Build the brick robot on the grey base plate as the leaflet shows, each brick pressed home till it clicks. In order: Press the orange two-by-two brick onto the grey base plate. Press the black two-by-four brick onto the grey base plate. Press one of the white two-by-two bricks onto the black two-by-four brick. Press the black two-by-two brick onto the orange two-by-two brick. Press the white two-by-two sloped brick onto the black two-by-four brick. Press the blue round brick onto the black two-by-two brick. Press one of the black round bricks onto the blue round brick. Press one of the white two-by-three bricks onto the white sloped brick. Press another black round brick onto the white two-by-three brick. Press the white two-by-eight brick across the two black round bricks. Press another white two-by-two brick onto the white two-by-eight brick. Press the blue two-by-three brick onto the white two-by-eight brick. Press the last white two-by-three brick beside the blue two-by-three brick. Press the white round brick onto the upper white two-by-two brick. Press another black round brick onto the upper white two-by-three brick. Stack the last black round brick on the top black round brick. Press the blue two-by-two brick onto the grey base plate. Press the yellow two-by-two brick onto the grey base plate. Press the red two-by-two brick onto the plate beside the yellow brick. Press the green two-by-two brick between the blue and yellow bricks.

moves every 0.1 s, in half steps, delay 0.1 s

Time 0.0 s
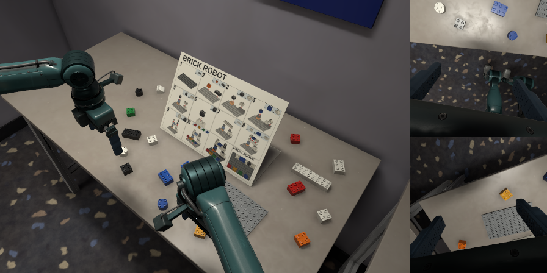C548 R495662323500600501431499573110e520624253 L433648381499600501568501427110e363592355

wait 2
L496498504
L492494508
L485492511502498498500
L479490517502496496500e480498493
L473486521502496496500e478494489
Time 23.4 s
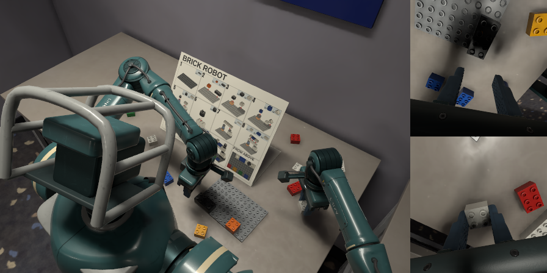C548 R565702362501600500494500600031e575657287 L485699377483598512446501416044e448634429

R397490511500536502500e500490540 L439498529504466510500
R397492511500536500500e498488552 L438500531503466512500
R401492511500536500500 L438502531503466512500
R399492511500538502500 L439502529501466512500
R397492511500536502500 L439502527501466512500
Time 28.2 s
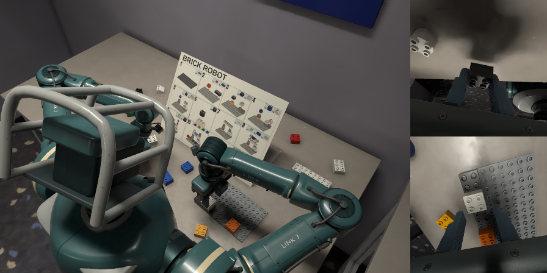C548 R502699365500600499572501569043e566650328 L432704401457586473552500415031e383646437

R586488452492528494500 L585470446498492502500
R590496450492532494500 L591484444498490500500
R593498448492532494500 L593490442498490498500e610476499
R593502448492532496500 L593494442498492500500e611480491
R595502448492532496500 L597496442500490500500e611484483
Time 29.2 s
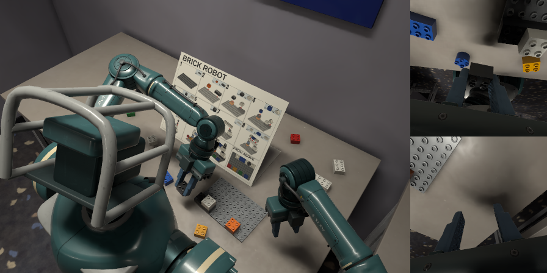C548 R553697338502599483599501516046e573652275 L484696370460586467565501424031e446634430

R541504476496512498500e493506470 L595500444500490498500
R523502489e497504484 L593504444500490498500
Re498496500 L593506446500492498500
L584516452498492500500e567520441
Re502504500 L570524459498494500500
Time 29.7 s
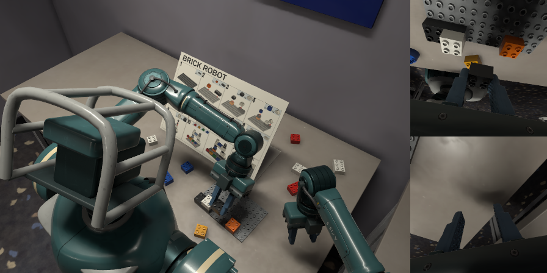C548 R559698334502598481599500510046e572653271 L507697356463586464570501429031e463637418

R498500500 L545532476500496498500
L520536491
L506524500
hold
hold
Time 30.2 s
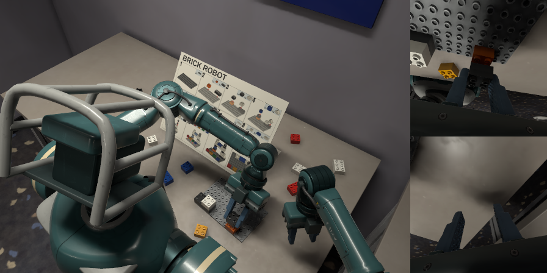C548 R559698335502598482599500511046e572653271 L515703351464586463572500431031e472642410

hold
L498506498502500498500
L498512496502502498500
L498512498
L498510500
L500510500
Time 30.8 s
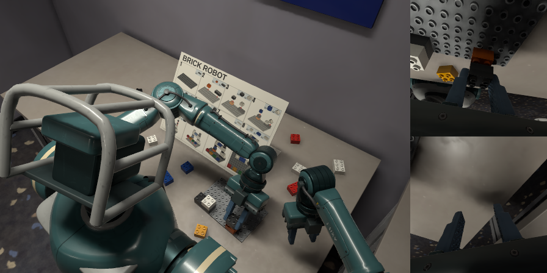C548 R559698335502598482599500511046e572653271 L514705351465586464571500430031e472642410

L500508500
L500506500
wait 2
L500502498
L500504500
L502504500
hold
L500506500
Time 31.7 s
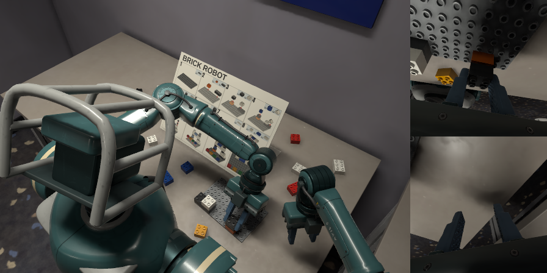C548 R559698335502598482599500511046e572653271 L515707351464586464571500430031e472643410

L498514500
L498522500
L498520500
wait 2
L498510500
L498504500502500500511
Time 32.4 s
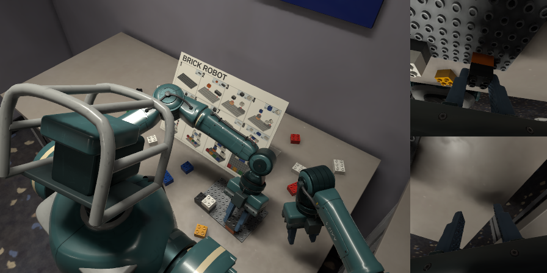C548 R559698334502598482599500511046e572653271 L515707351464586464571500430031e472644410

L498502500
hold
hold
L502494500
L502474500
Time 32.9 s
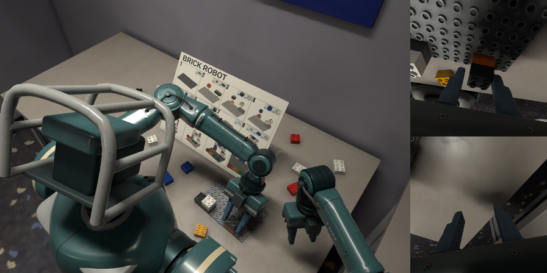C548 R559698335502598482599500510046e572653271 L514708351464586464571501430042e472644410

L500450502e492468500
L494424510500494498500e479454511
L489408520502486498503e465446522
L476418539502476498500e446444538
L465436556504468498500
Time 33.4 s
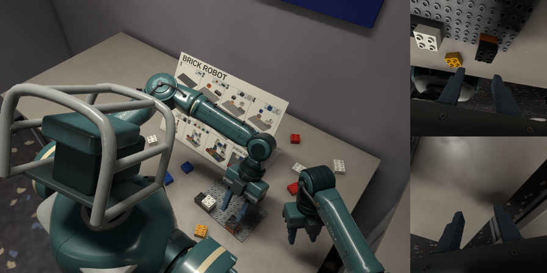C548 R559698335502598482599500511046e572653271 L513689354469587463576500436045e464631415

L457458570504464498500
L452476578504462498500
L448492582504462500500
L448500582506464500500e402486545
L448504584506464498500e398486535
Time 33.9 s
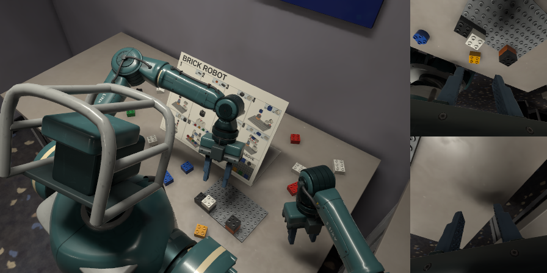C548 R559698335502598482599500511046e572653271 L501681371483589458593500463045e444626428

L448506582506464500500
L448508584506462500500
L450508584506462500500
L448508584506464502500
L448508586508464502500e410506502
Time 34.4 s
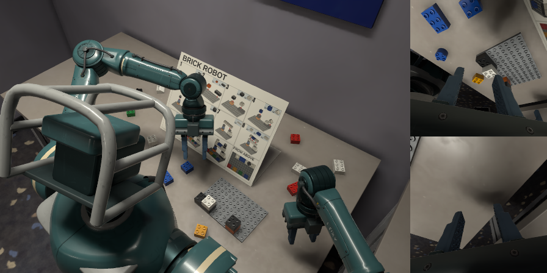C548 R559698335502598482599500511046e572653271 L485683396501592460600500501045e410626437

L448508586508462502500e412506496
L446508586506462502500
L446508586506464502500
L448508584508464502500
L448508586508462504500
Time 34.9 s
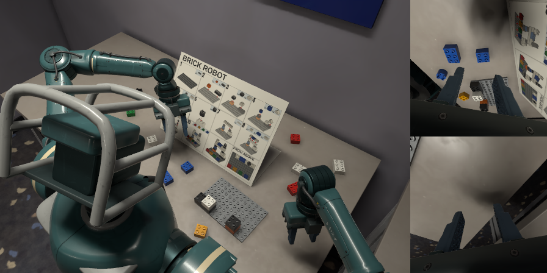C548 R559698335502598482599500511046e572653271 L472685417512594467594500533045e391630436

L448508586506464504500e445520485
L448508588506464504500e455518486
L450508588506464504500e461522488
L452510590506462504500e466526490
L452510592504462506500e476526495
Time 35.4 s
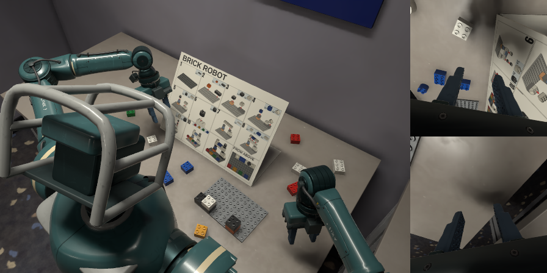C548 R559698335502598482599500511046e572653271 L458687441519596478577500564045e376636432

L458512594504462506500
L466514594506464506500
L478520595506464506500
L487526598504462506500
L495530598504462506500
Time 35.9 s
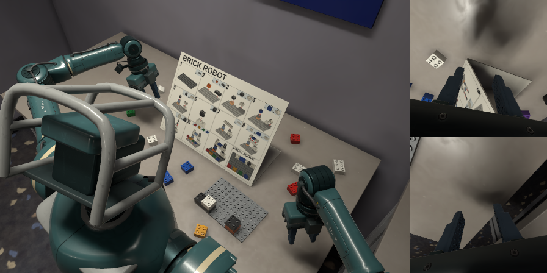C548 R559698335502598482599500511046e572653271 L448691467521597488550500587045e374641432

L499532598504464506500
L501532596504464506500
L503534596504464504500
L506534592502464504500
L508532586502468506500
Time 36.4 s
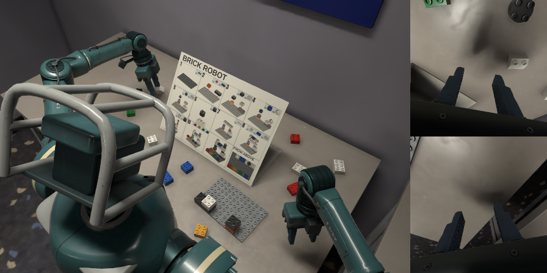C548 R559698335502598482599500511046e572653271 L446699494518598497516500599045e388641438

L509526570502476504500
L508520550502486502500
L505510526502494500500
L506504506502498500500
hold
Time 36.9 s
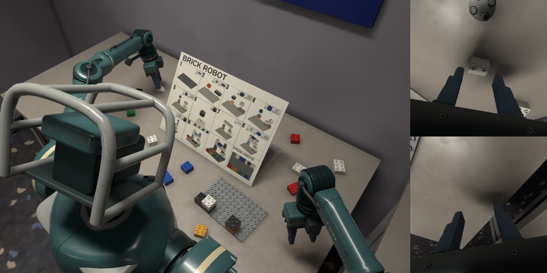C548 R559698335502598482599500511046e572653271 L448705510515599500496501600045e407647442

hold
L502518500
L502536498
L502538498
L500528498
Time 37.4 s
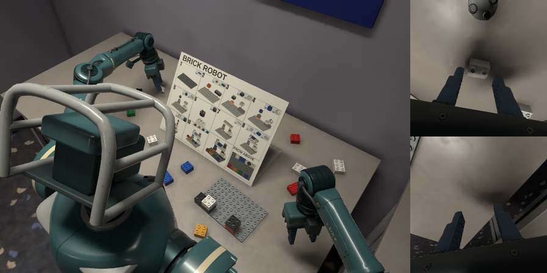C548 R559698335502598482599500511046e572653271 L448709510515599501496500600045e406649442

L500514500
hold
hold
L502500500500502500476
hold
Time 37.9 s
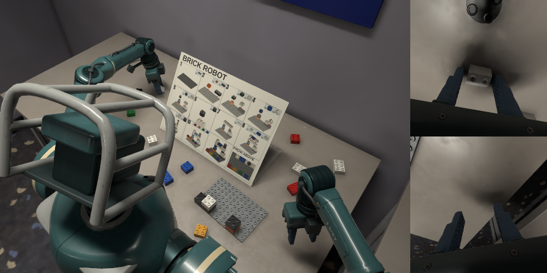C548 R559698335502598482599500511046e572653271 L448713510515599501497500600044e406650443

L500500500
hold
L500496500
L500478498
L500458494500502500500
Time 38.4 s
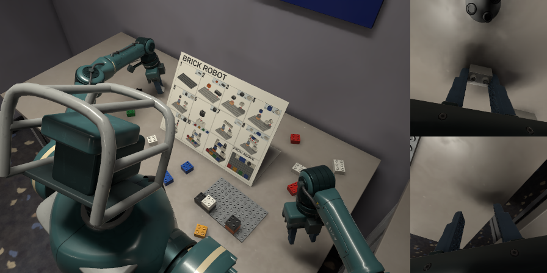C548 R559698335502598482599500511046e572653271 L448713510515599500497500600031e407650443

L499448478500516500500
L498450460500530500500
L496462452500536500500e453468488
L496474448500538500500
L498482448498538500500
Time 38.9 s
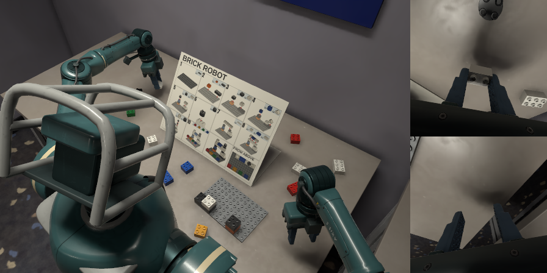C548 R559698334502598482599500511046e572653271 L448701502515599499516499599031e398643441

L496486448498538500500
L496490450498538500500
L496492448500538500500
L496492448500538500500
L494494448498538500500
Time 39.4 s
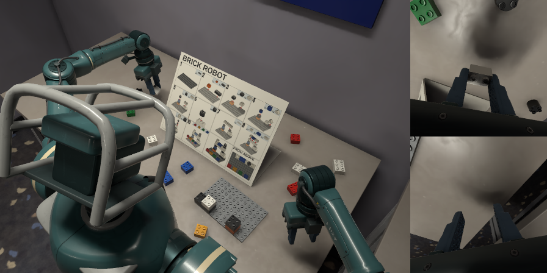C548 R559698335502598482599500511046e572653271 L447697488513599493550499587031e387641438

L496496448498538500500
L496498448500538500500e474496489
L496498448500538500500
L496496448498538500500
L494496448498538500500
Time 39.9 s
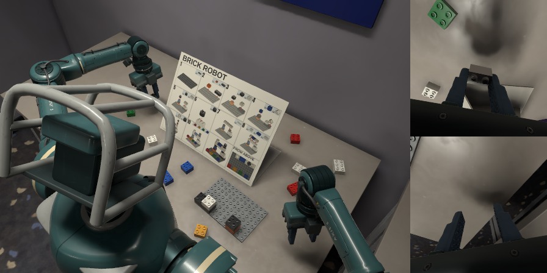C548 R559698335502598482599500511046e572653271 L445697473510599489578499563031e380641435

L494498448500538500500
L496498448500538500500
L498498450498538500500
L498498448498538500500
L500498448500538500500
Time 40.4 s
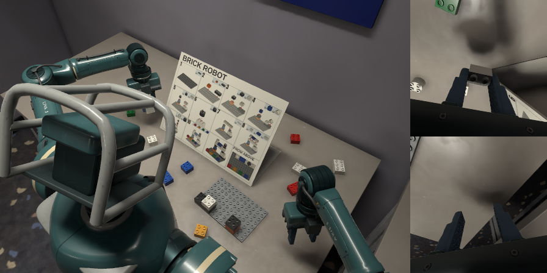C548 R559698335502598482599500511046e572653271 L444696459505599486595500530031e375643433

L502496450500538500500
L502496448500538500500
L504498448500538500500e500492498
L506498450498536500500
L510498448498538500500
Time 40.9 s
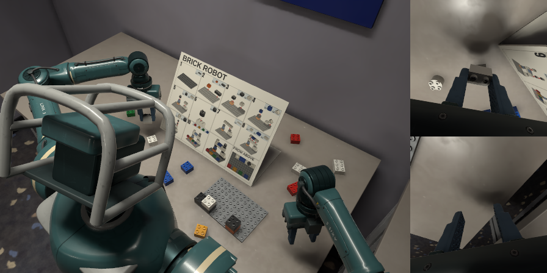C548 R559698335502598482599500511046e572653271 L445695445499599486600500494031e373643432

L512498449500538500500
L512496451500538500500
L514496453498538500500
L516498453498538500500
L518498453500538500500
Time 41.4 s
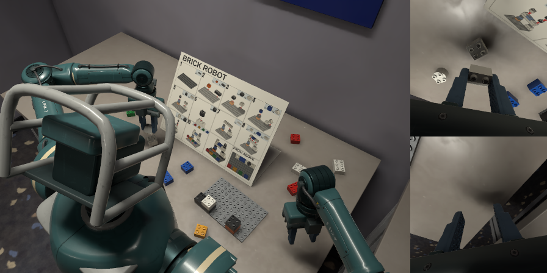C548 R559698335502598482599500511046e572653271 L448694430493599487590500456031e378640434

L522498453500538500500e532480509
L524498455500538498500e536476508
L524498455500538498500
L524496457498538500500
L528498459498538500500
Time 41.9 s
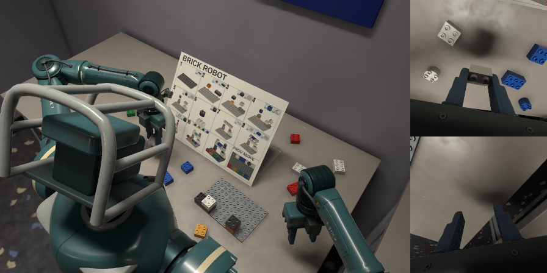C548 R559698335502598482599500511046e572653271 L454694417489599491568500426031e388635436

L530498459500538500500
L530498459500538500500
L532498459500538498500
L532498461500536498500
L534498464500538500500e558482499
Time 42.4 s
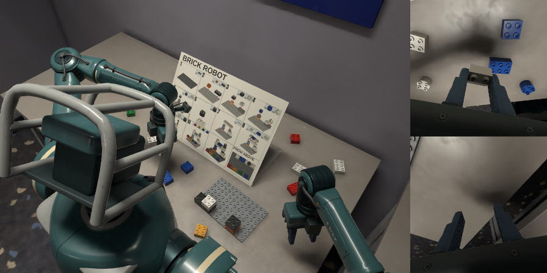C548 R559698335502598482599500511046e572653271 L463693406486599495536501407031e403631438

L534498464498538500500e558482497
L534496462498538500500
L534498462500538498500
L534500464500538498500
L534498464498538498500
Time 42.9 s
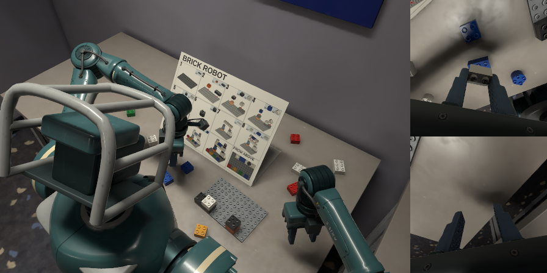C548 R559698335502598482599500511046e572653271 L471693397485599500504501400031e417628437

L534498464500538500500
L534500462500538500500
L534502462500538498500
L534502464500538498500e553496480
L534502464500538500500e553496476
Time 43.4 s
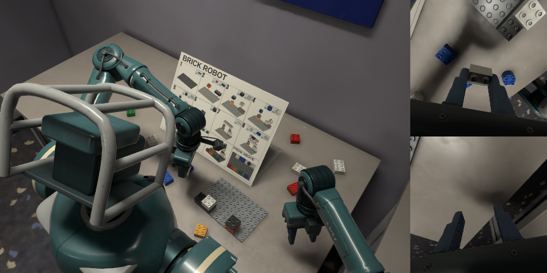C548 R559698335502598482599500511046e572653271 L481693387486599505468500405031e433627434

L536504462498538500500e551502478
L534508464498536498500
L532514465500534498500
L527518469500530498500
L519526479500520500500
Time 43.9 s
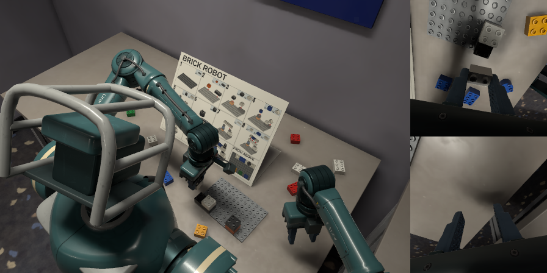C548 R559698335502598482599500511046e572653271 L490695377488599510437500422031e447628427

L510530490
L502520496500502500500
hold
hold
hold
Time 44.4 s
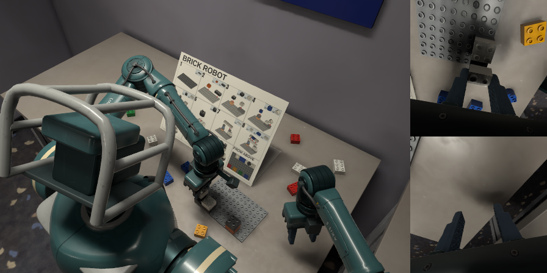C548 R559698335502598482599500511046e572653271 L493700374489599511430500428031e452631425

L500504502
L500508502500500498500
L500516502
L500520502
L500520500
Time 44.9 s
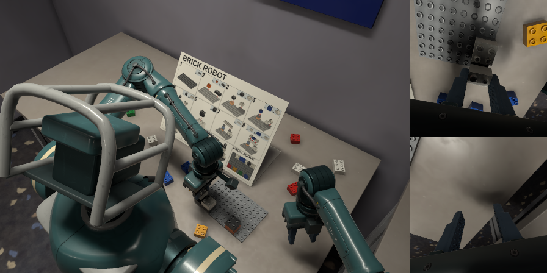C548 R559698335502598482599500511046e572653271 L493703375490599511430501428031e452633426

L500518498
L500514500
L500510500
L500506500
hold
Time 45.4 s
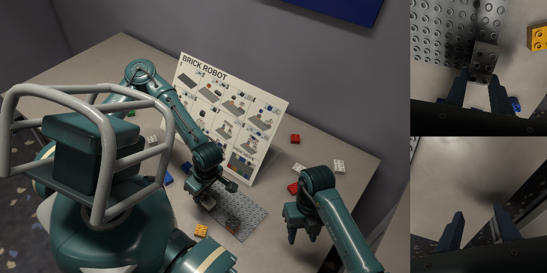C548 R559698335502598482599500511046e572653271 L493707374490599511430501428031e453635426

hold
L500500498
L502500500
hold
L500502502
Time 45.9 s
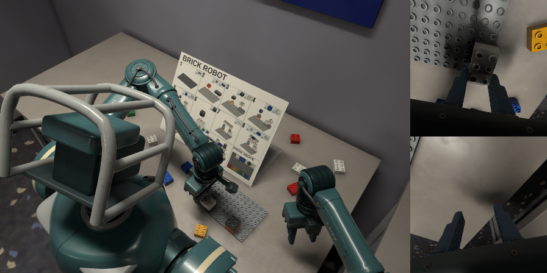C548 R559698335502598482599500511046e572653271 L493707374490599511430501428031e453635426

L498504500
L498512500
L498520500e504504498
L498518500
hold
hold
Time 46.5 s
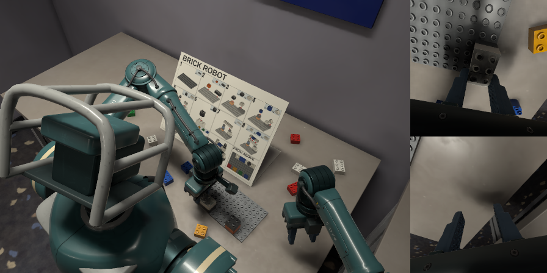C548 R559698334502598482599500511046e572653271 L493708374490599511430501428031e454634426

L498506500
L498500500498500502511
L498498500
L500498500
hold
R496498502 L500496500
